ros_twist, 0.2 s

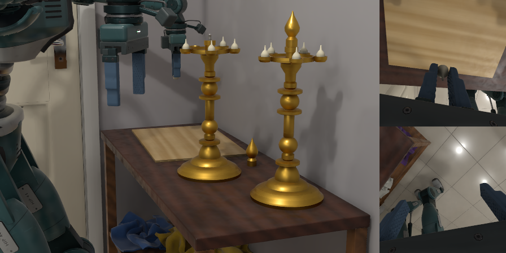R 301 -389 1020, 1 0 -100, -33 -94 0, 110. L 423 442 942, 1 0 -100, 11 -99 0, 17. Base. Camera 341 -1462 1199, 6 97 -22, 100 -7 0

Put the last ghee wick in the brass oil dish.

right_twist: {linear: {x: 0.000, y: 0.000, z: 0.000}, angular: {x: 0.00, y: 0.00, z: 0.00}}
right_gripper: {position: 0.110}
left_twist: {linear: {x: 0.017, y: -0.175, z: 0.166}, angular: {x: 0.01, y: 0.02, z: -0.07}}
left_gripper: {position: 0.013}
cmd_vel: {linear: {x: 0.000, y: 0.000}, angular: {z: 0.00}}
